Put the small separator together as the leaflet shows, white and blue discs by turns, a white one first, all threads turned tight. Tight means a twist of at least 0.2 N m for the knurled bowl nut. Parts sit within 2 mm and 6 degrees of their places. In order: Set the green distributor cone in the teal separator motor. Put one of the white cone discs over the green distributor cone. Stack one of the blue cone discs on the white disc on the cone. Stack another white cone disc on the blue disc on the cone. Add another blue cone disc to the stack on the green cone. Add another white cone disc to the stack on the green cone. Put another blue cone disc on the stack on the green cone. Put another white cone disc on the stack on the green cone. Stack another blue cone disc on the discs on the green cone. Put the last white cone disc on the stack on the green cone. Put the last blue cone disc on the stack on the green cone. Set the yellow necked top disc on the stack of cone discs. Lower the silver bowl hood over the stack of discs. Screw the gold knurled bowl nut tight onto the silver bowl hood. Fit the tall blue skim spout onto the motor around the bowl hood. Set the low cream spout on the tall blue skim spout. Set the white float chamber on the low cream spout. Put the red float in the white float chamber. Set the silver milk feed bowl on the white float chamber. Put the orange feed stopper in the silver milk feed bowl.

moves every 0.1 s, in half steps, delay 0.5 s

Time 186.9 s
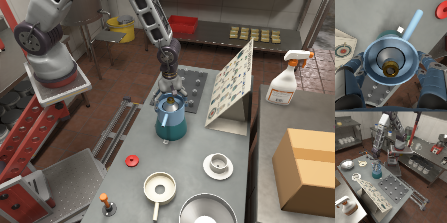C545 R499668431499600500403499476111t519436647i518563647m482562647r482436647e453524440

R500496500
Rt500499500i500500501m500500501r500500501
R500494500t500497500i500502500m500502500r500498500
R500492500t500493500i500507500m500507500r500493500
R500486500t500492500i500509500m500509500r500492500
R502482499
R502474499t499497500i500503500m500504500
R500456494
R497438486
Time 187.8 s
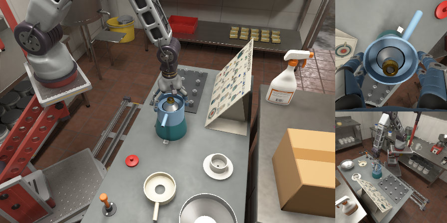C545 R499667431500600500403500476119t519432647i518566647m482566647r482433647e452524441

R494438462500498500500
R492456436500496500500
R489480412500494500500
R487504400500494500500
R485526396500494500500
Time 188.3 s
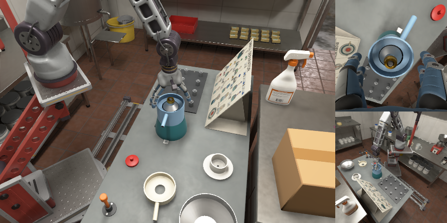C545 R499657430500600500403500476126t518425647i518574647m482574647r482426647e446518441

R486540398500494500500
R486552403500494500500
R486556404498494501500
R485560407498494501500
R488560408498494501500
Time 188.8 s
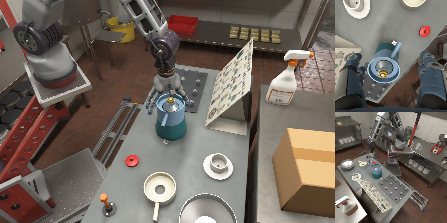C545 R496654408500600500404500472126t518425647i518574647m482574647r482426647e442517429

R487560406499494498500
R487558406499494498500
R487558406498494501500
R488560410498494501500
R489560423
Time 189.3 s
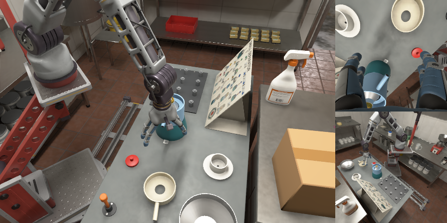C545 R493669383499600501406500466126t518425647i518574647m482574647r482426647e447530412

R491558439499496498500
R495544461
R496528480
R498514494498500501500
hold
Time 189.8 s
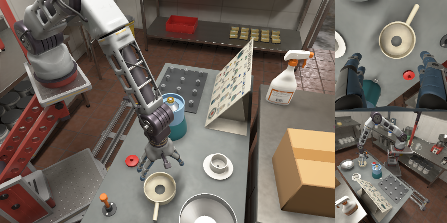C545 R490684359500600501408500462126t518425647i518574647m482574647r482426647e448545395

hold
hold
R502522499
R503544497
R501548497
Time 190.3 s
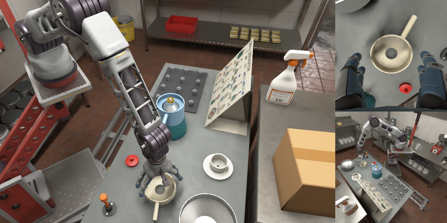C545 R489691354500600500408500460126t518425647i518574647m482574647r482426647e449552390

R499534498
R501524497
R500518500
hold
hold
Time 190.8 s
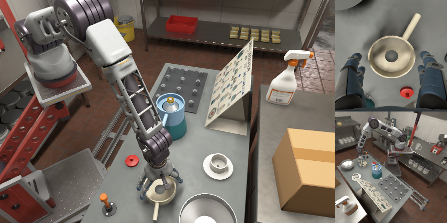C545 R489698353500600500408500460126t518425647i518574647m482574647r482426647e451557389

R500500500
hold
Rt500502500i500499500m500498500r500501500
Rt500506500i500495500m500495500r500505500
Rt500505500
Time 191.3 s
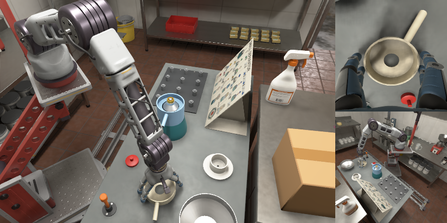C545 R489702353500600500408500460123t518431647i518569647m482570647r482431647e451560388

Rt500504499m500497499r500503499
Rt500503499i500497499m500497499r500503499
Rt500503500i500497500m500497500r500504500
Rt500503501i500496500m500496500r500504500
Rt500503500i500496500m500495500r500505500
Rt500503500i500496500
Rt500503500i500499500m500501500r500499500
Rt500501500m500499500r500501500
Rt500505501i500489502m500488502r500513502
Rt500513502i500477502m500476502r500524502
Rt500519503i500469502m500469502r500531502
Rm500471502
R500494500t500518502
R500488500
R501470502
R501454508
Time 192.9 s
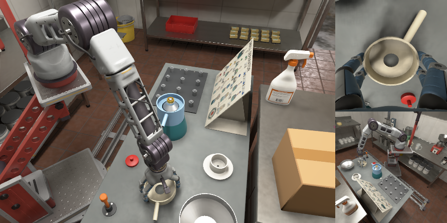C545 R489702353500600500408500460108t518438647i518561647m482562647r482437647e452560388

R503434525
R507424540500502500500
R509418557500504500500
R510420569500504500500
R510420575500504500500
R512420575503504501500
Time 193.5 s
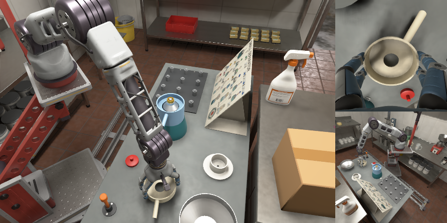C545 R489694354500600500408500460107t519438647i518562647m482562647r482438647e450552391

R512420575503504501500
R513420577500504500500
R510426580500506500500
R511434584
R514444591503506501500
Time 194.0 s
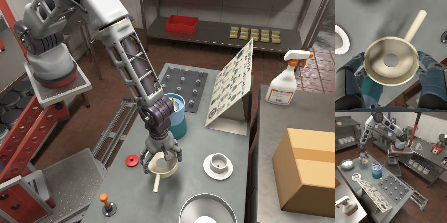C545 R492673371500600499407500463107t519438647i518562647m482562647r482438647e446533406

R514452597503506501500
R513460600500506500500
R514466602500506500500
R515480604502506499500
R515496599502506499500
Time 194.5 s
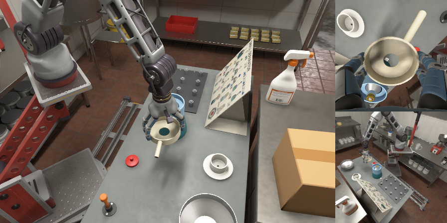C545 R495654392500600499405500467107t519438647i518562647m482562647r482438647e441519423

R512514586
R510526565501504502500
R505528539
R503522518
R500512506
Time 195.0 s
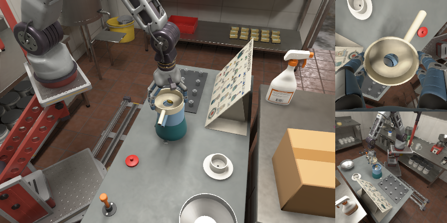C545 R498646419500600500404500473107t519438647i518562647m482562647r482438647e439513438

R501504502
hold
hold
R499508498
R497518499
